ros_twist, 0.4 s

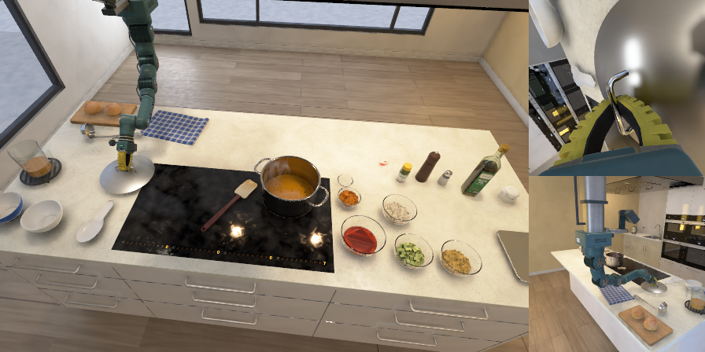R 669 78 945, 78 5 -63, -63 -4 -78, 0. Base. Camera 1525 845 1985, -66 -8 -75, -13 99 1

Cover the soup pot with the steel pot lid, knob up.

twist: {linear: {x: -0.001, y: 0.000, z: 0.014}, angular: {x: 0.00, y: 0.00, z: 0.00}}
gripper: {position: 0.000}
cmd_vel: {linear: {x: 0.000, y: 0.000}, angular: {z: 0.000}}
